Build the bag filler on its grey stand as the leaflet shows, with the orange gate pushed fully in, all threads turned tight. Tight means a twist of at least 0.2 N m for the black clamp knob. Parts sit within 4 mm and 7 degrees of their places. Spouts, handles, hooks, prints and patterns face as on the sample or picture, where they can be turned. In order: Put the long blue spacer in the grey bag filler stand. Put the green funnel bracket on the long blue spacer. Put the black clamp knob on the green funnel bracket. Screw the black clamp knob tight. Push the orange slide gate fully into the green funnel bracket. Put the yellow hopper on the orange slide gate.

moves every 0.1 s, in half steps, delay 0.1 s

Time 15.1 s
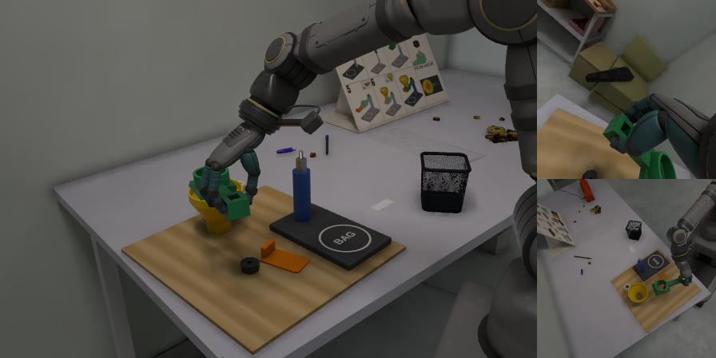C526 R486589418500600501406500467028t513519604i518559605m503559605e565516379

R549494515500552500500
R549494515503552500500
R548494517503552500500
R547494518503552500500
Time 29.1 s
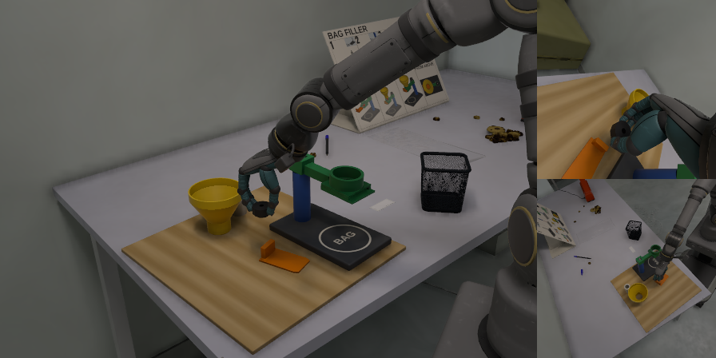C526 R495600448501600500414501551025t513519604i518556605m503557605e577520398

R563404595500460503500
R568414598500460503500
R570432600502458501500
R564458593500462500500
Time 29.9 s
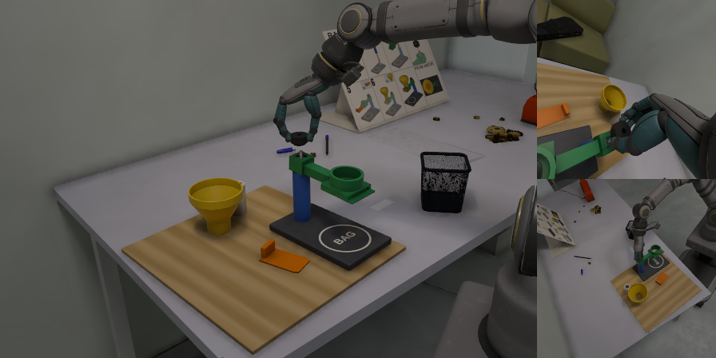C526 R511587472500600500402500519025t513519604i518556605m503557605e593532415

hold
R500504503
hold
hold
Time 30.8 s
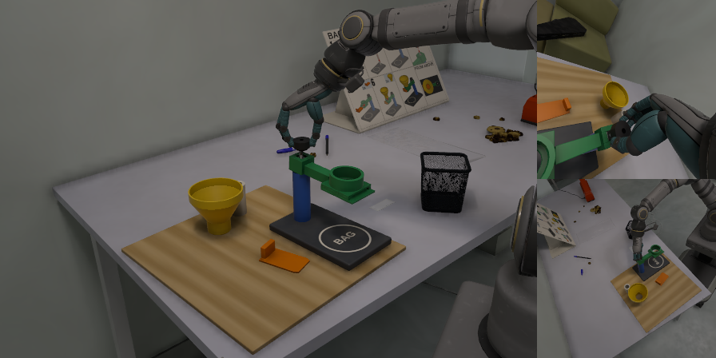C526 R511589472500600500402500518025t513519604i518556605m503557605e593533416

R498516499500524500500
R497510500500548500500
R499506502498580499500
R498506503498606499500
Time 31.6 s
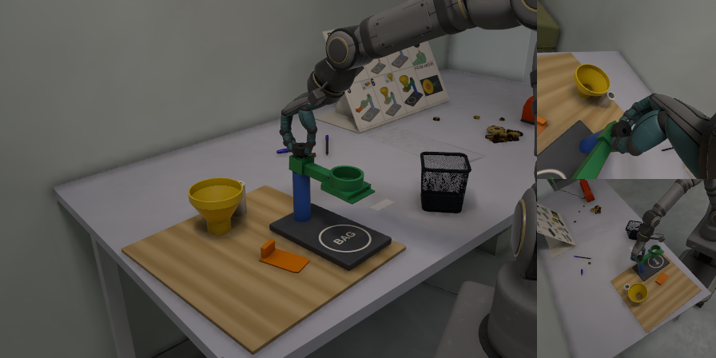C526 R511591473501600498442502582025t513519604i518556605m503557605e575519397

R502500504504638501500e437508499
R504500505506638499500
R504500505504638498500
R504502505504638498500
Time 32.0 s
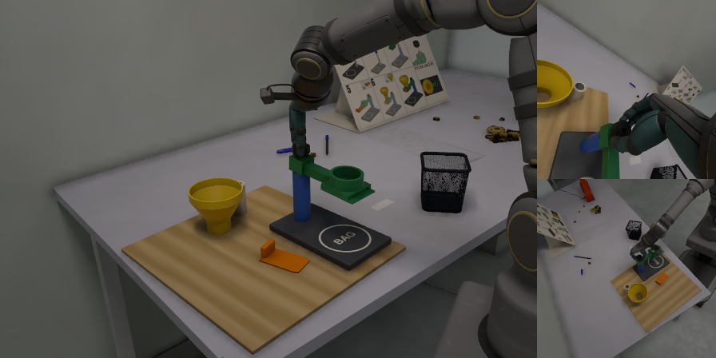C526 R511591473499600499519502598025t514519605i518556606m503557605e566521398

R502502504502638497500
R503502502502638497500
R504502501501638496500
R504502501501634496500
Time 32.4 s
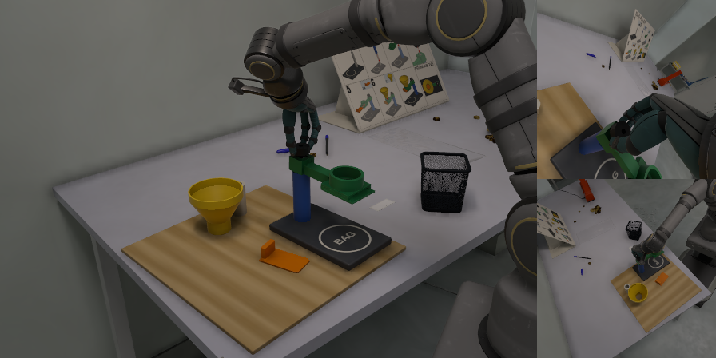C526 R511591474498600500574501567025t513518605i518555605m503556605e553531407

R504502498500620497500
R502502497500598497500
R502502497500566497500
hold
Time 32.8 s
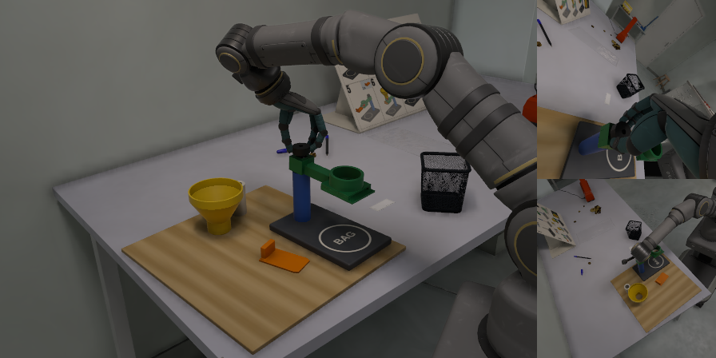C526 R512591474499600501599500512025t513518605i518555605m503556605e543545414

hold
hold
hold
hold
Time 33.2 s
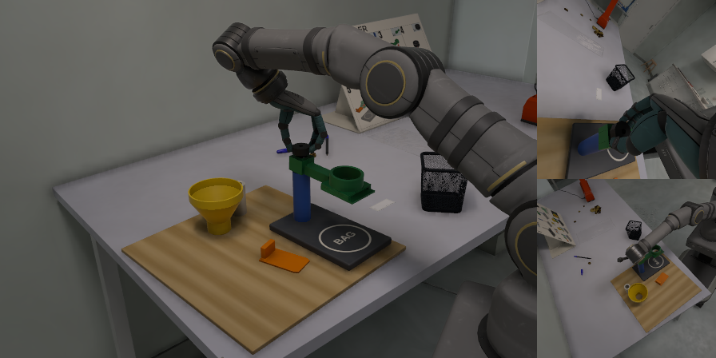C526 R512591473500600501600500502025t513518605i518555605m503556605e542548415

R500502500499496502500t501512498i500494498m500497499
R500502500497490500500t500504500i500498500m500499500
R500500500497476500500t500499500i500501500m500501500e516476495
R498500499498458499500t500499500i500501500m500501500
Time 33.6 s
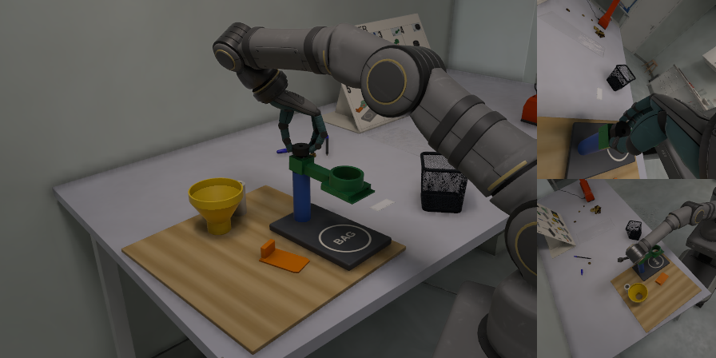C526 R512591473500600500600500506027t514517605i518556606m503557605e542546415

R497500500500426500500t500498500i500502500m500502500
R497498500500394500500t500498500i500502500m500503500
R498498499500370500500t499495500i500507500m500507500
R498498496500356500500t499494500i500508500m500507500
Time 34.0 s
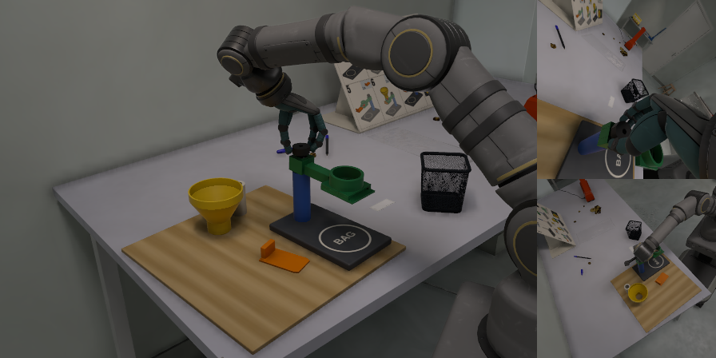C526 R511591474500600500586500550033t514514605i518559606m503560605e551534409

R498498496500352500500t499497500e595412430
R499500494500350500500t499500500m501503500
R499500494500350500500
R499502494500352500500
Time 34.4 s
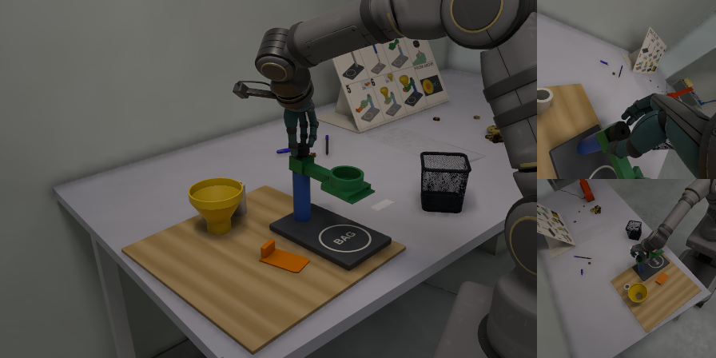C526 R511591473500600499515501599041t513512605i518566606m504566606e565521399

R498500496500356500500
R498500499502362501500
R499500502502364501500e578508533
R500498503502364504500
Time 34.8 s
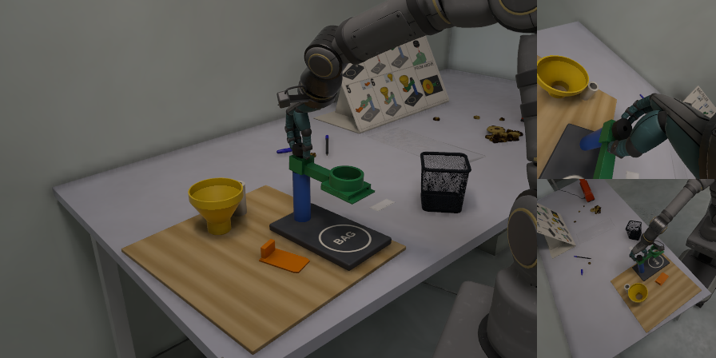C526 R511592472503600498444503583041t513512605i518566606m504566606e574519396

R499494504501360506500
R499488504499356507500
R501486506499354507500
R502490504499352507500
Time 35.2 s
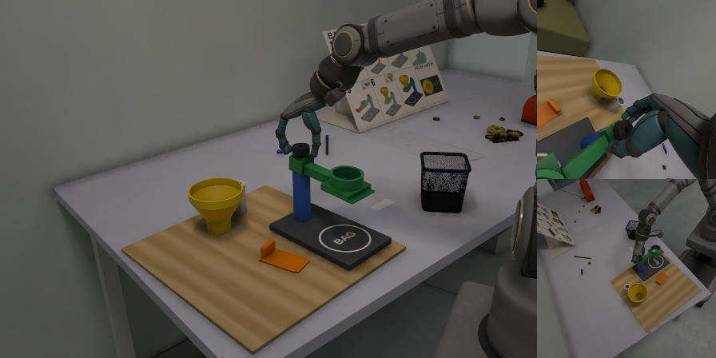C526 R511592472503600500405503531041t513512605i518566606m504566606e589529412

R505496504498350506500
R503500502498350503500
R504504501496360502500
R503506500497374500500
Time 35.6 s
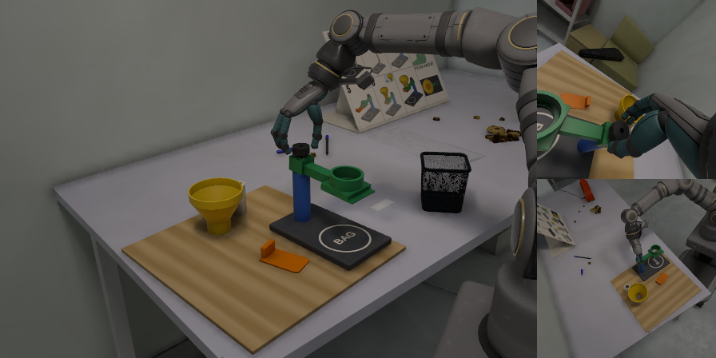C526 R511590473500600501411501454041t513512605i518566606m504566606e584547428

R502506497497406500500
hold
R501502498498474499500
R501500498
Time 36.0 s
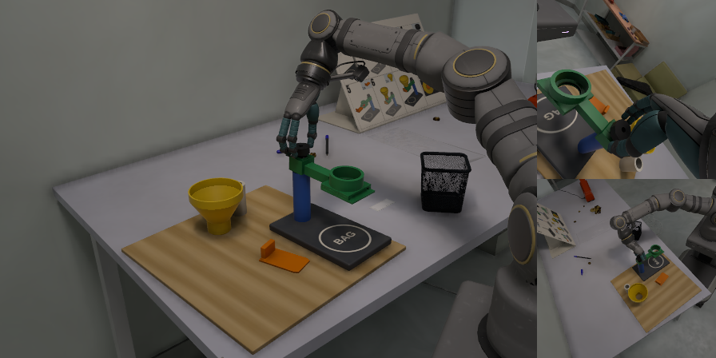C526 R512591472500600500437500423041t513512605i518566606m504566606e572555432

hold
hold
Rt500502500i500499500m500499500
R498498499500506500500t500508500i500493500m500493500
R498498499500514500500t500513500i500488500m500488500
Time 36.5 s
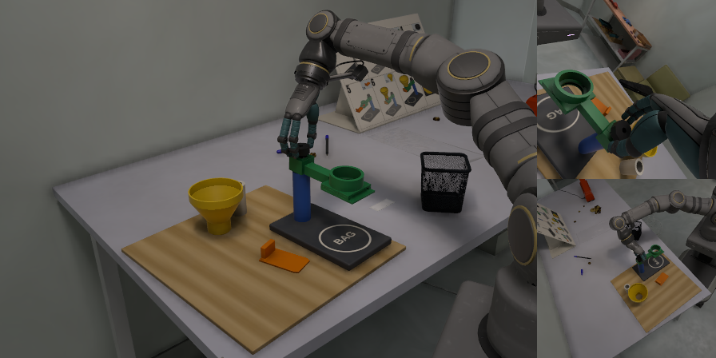C526 R512591472500600500437500422037t513514605i518564606m504564606e571555432

R499498502500534500500t500513500i500488500m500487500
R499498502500556500500t500504499i500498499m500500499e573468488
R499498502500588500500t501507497i499498498m500501498
R499498502500614500500t501508497
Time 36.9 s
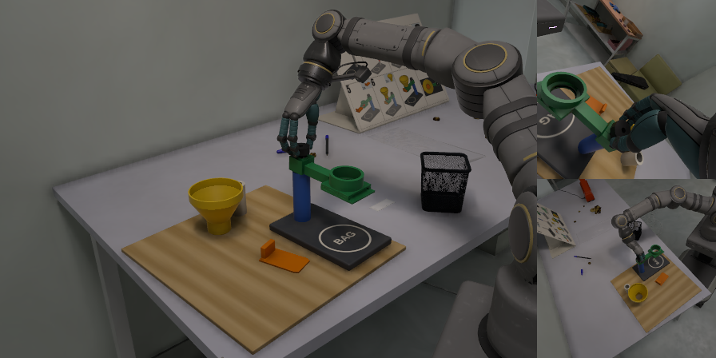C526 R512591473501600500415500447027t513520605i518559605m504559605e580551431

R497498500502634501500t500510498i499493499m500496499
R496498499502644501500
R497500500500648503500
R499502502499648502500
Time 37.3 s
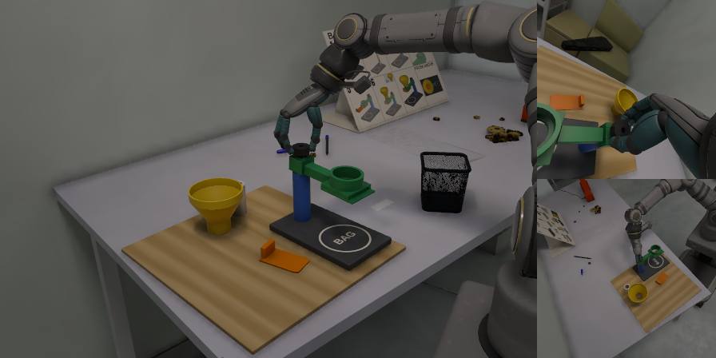C526 R511591472501600500402501519026t513519605i518558606m504558605e591534418

R500504503499648502500
R500502503502648501500
R500500503502644501500
R502496504503640502500
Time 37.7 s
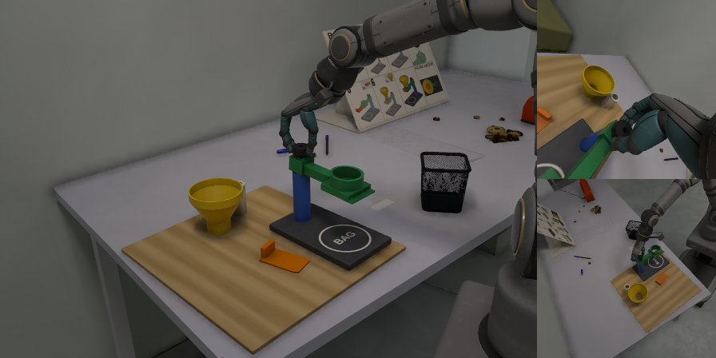C526 R511592472502600498436502577026t512520605i518558606m503558605e578520399

R502496504503640502500e431496469
R502496504504644501500
R501498506506648499500
R502498507505650496500
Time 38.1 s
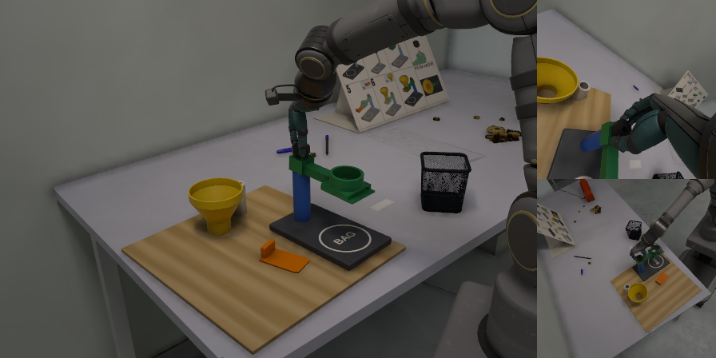C526 R511591473499600498515503599026t513520605i518559606m503559605e567520396

R504498505504650495500
R503498502504650495500
R504498501502650497500
R503500500502648497500
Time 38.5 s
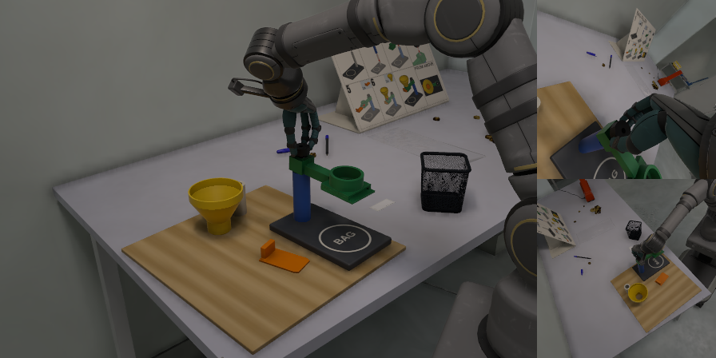C526 R511591473499600499575501566026t513518605i518557606m504557605e554529406

R503500500500632497500
R502500497500610497500
R502500497500574497500
hold
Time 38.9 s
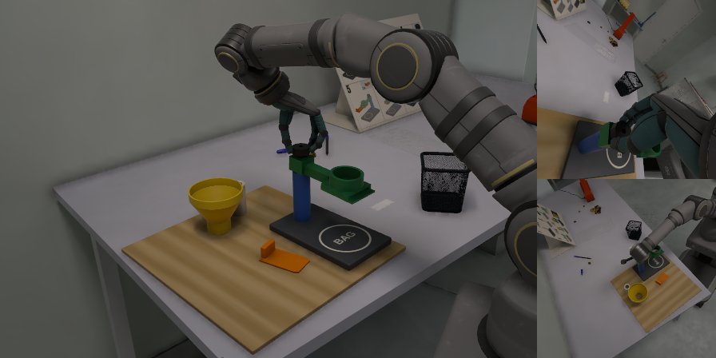C526 R512591473500600500600500509026t512519605i517557606m504558605e543545414

hold
R501498498500506500500
hold
hold
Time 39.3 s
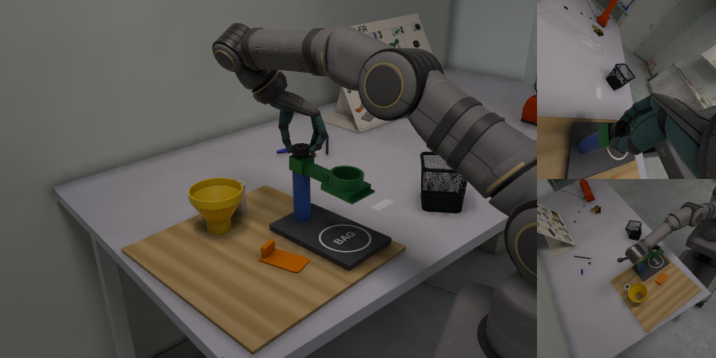C526 R512591473500600500600500501026t513519605i518557606m504558605e541548415

R500498500500496500500t500509498i500496499m500499500
R500498500500490500500t500504499i500498499
R500498500500476500500t500499500i500501500m500501500e518472493
R500498500500458500500
